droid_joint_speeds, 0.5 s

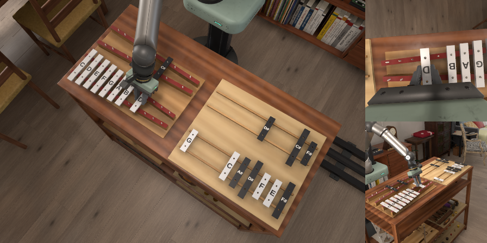R joints 4 36 18 98 -27 30 29, 645 92 936, 34 1 -94, 3 -100 0, 22. Torso joints 521. Base. Camera 900 503 1942, -26 -21 -94, -59 81 -2

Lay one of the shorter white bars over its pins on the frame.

[-0.01, 0.02, -0.01, 0.00, -0.01, -0.02, 0.01, 0.88, 0.000, 0.000, 0.000, 0.000]
